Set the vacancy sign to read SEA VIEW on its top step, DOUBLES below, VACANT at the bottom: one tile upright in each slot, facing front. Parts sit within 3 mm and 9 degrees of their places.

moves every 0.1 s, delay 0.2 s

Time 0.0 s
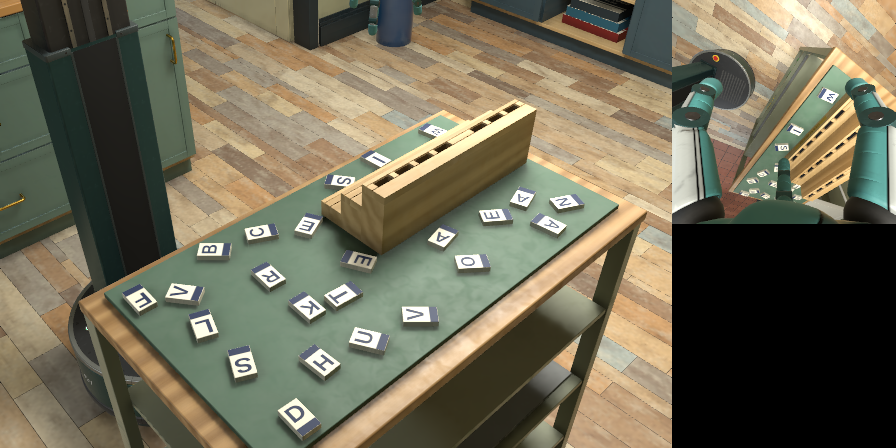C539 R524665637500600500571500429148t500416653i573542653m427542653e471600617

hold
R501501492499503501500
R502503481498509501500
R502504465497515502500
R501506451497520504500
R500504440497522504500
R498503434496523504500
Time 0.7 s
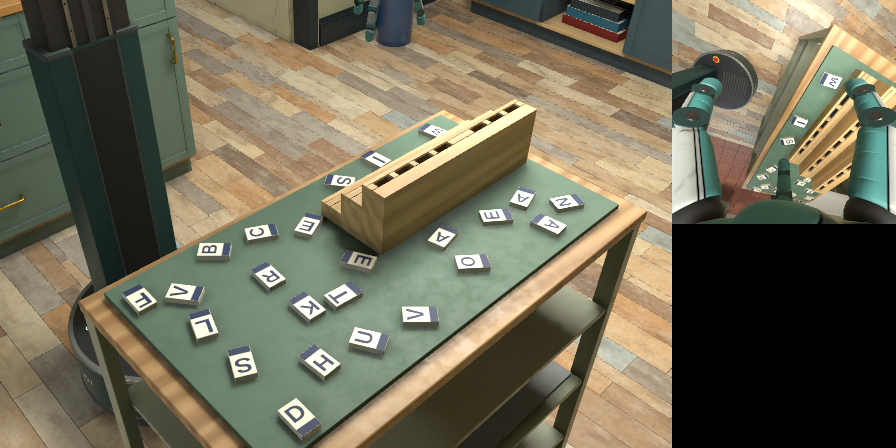C539 R524666624496600497556499417148t500416653i573542653m427542653e471602610

R495503433496522504500
R493502432497521503500
R490501433497520502500
R488500433497519501500
R487498433497518500500
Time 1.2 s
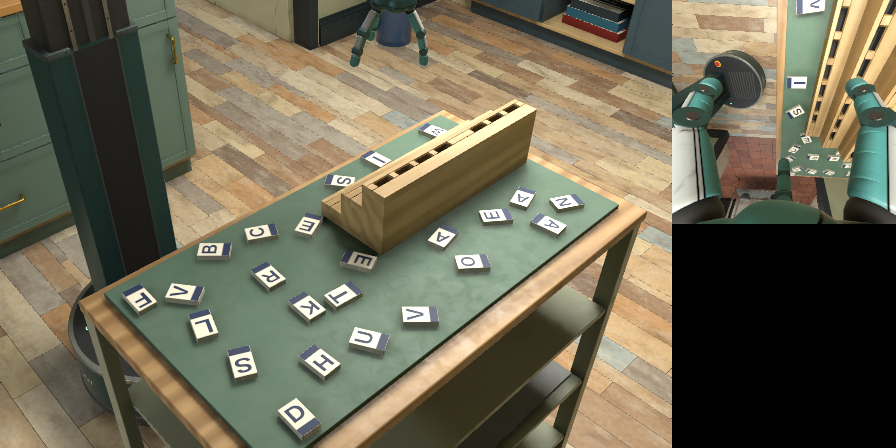C539 R522668589488599494520497402148t500416653i573542653m427542653e468605590

R486498434497517498500
R484497434496516497500
R482496435496516496500
R481494435496515495500
R479494437495514494500
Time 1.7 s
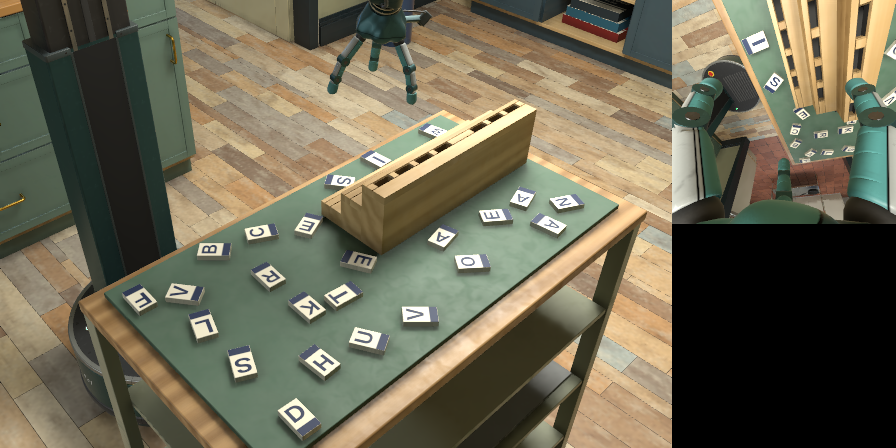C539 R514666555490599492489491401148t500416653i573542653m427542653e459609572

R477492437494512493500
R474492438494511493500
R473490440494510492500
R471488441493509491500
R468487442491507491500
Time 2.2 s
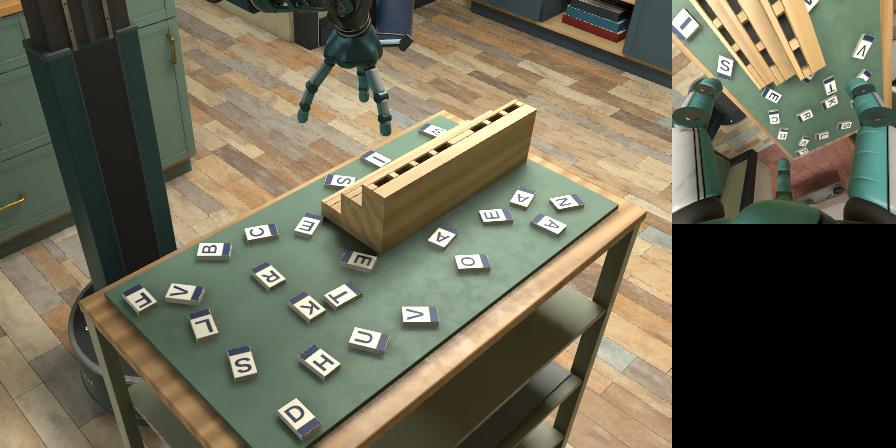C539 R503662522500599485466486407148t500416653i573542653m427542653e447613557

R466486444490506491500
R464485446490504491500
R463484447490503492500
R462483450489501492500
R463482454489501493500
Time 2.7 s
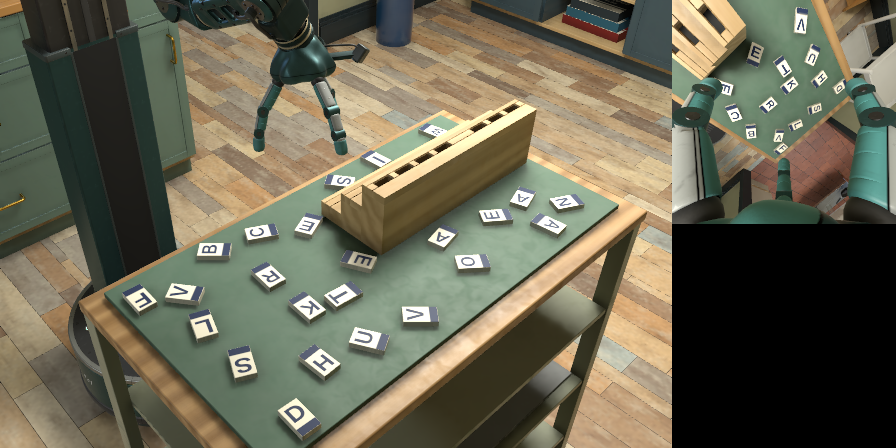C539 R485655492514594469454478414148t500416653i573542653m427542653e433617546

R468485462490500495500
R476487471492500496500
R485492483495500498500
R494496493
hold
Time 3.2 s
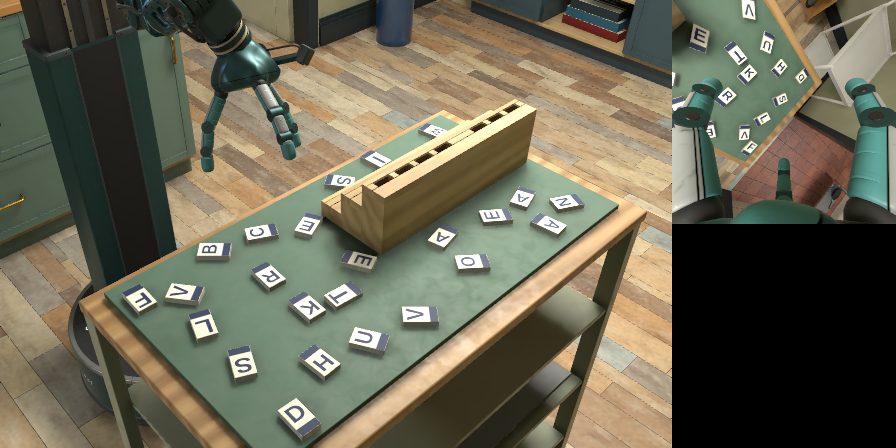C539 R471647474523586455451470418148t500416653i573542653m427542653e422617540

hold
hold
hold
R500501500
R500504500e500504500
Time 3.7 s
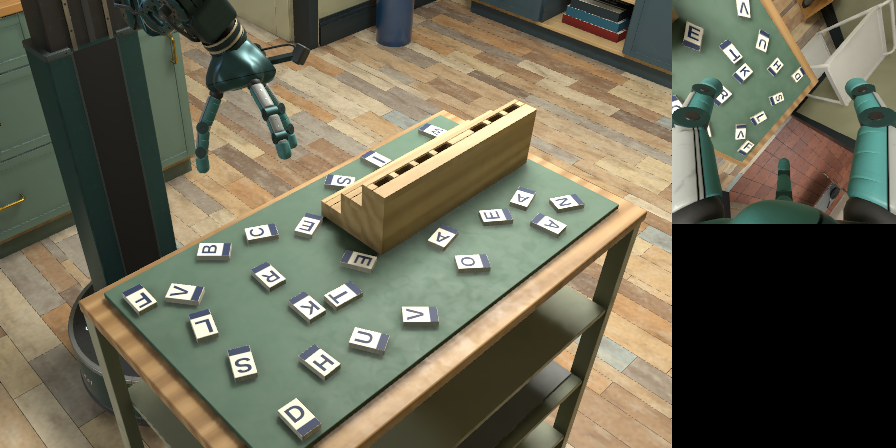C539 R471647473522586455451470418148t500416653i573542653m427542653e422617540

R500508500e500509500
R500513500e500514500
R500518500e500518500
R500523500e499522501
R500527500e499525501
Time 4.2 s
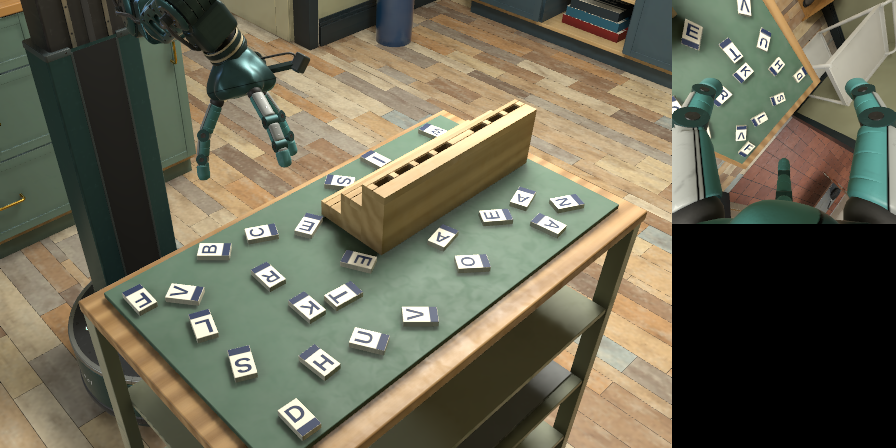C539 R471652473522586455451470418148t500416653i573542653m427542653e422622540

R500527500e499525501
R500525500e499524501
R500522500e500522500
R500521500e500522500
R500522500e500523500
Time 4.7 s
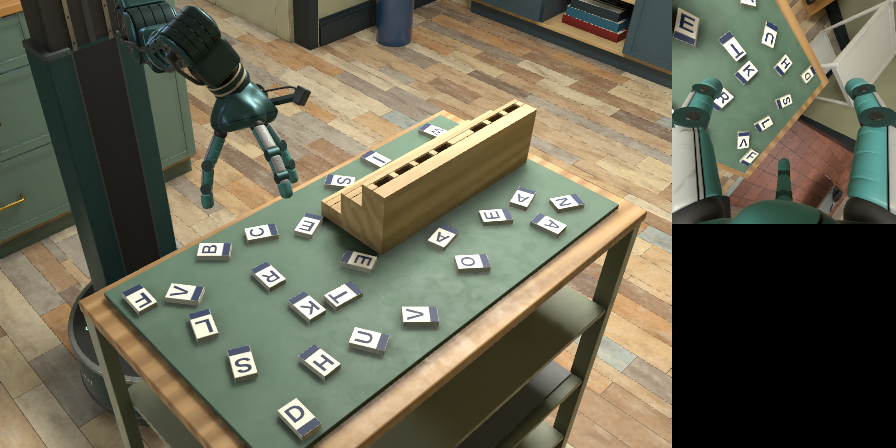C539 R471666473522586455451470418148t500416653i573542653m427542653e422635540

R500522500e500523500
R500523500e500523500
R500522500e500523500
R500523500e500523500
R500524500e500524501
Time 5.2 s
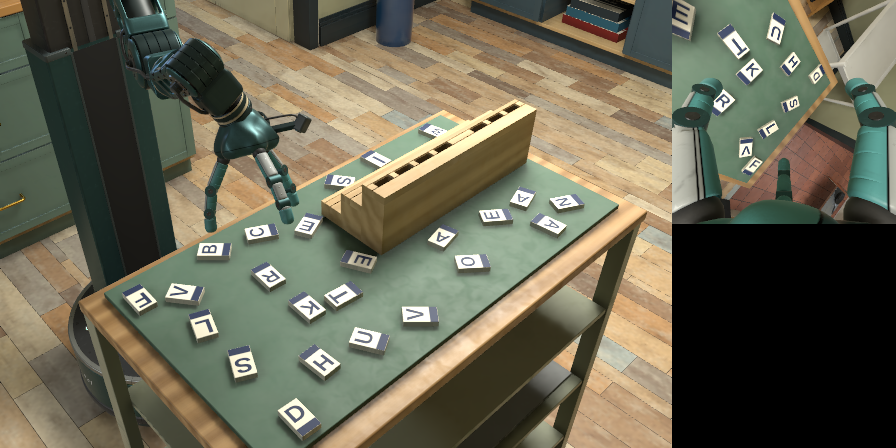C539 R471678473522586455451470418148t500416653i573542653m427542653e422647540

R500523500e500524500
R500523501e500524500
R500522500e500523500
R500524500e500524500
R500523500e500524500
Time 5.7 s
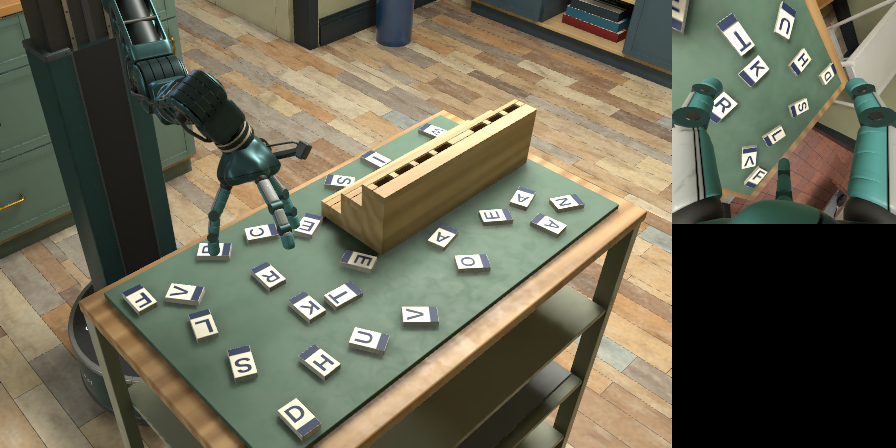C539 R471690473522586455451470418148t500416653i573542653m427542653e422659540

R500522500e500523500
R500518500e500521499
R500514500e500517499
R500508500e500511500
hold
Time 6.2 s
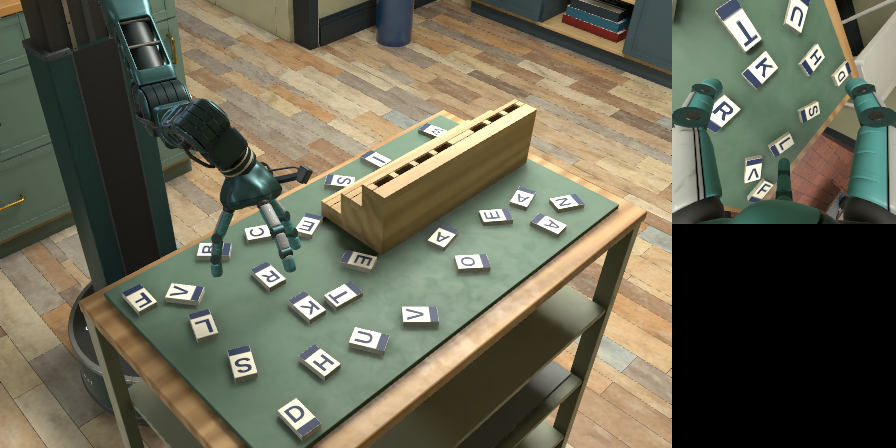C539 R471700473522586455451470418148t500416653i573542653m427542653e422670540

hold
hold
hold
R497501500501502499500t500501500i499500500m501500500
R494501500502505497500t500507500i494497500m506497500
R492501500503506497500t500512500i490494500m510494500
